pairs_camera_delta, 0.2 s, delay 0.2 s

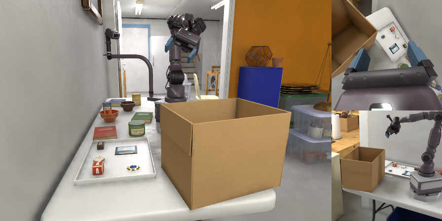R 51 -232 840, -52 76 -39, -85 -48 21, 94. Camera 424, 0 -97 -24

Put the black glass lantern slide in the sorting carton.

position x=-7 y=+10 z=+2 rotation rx=+0.4 ry=+2.1 rz=-2.0
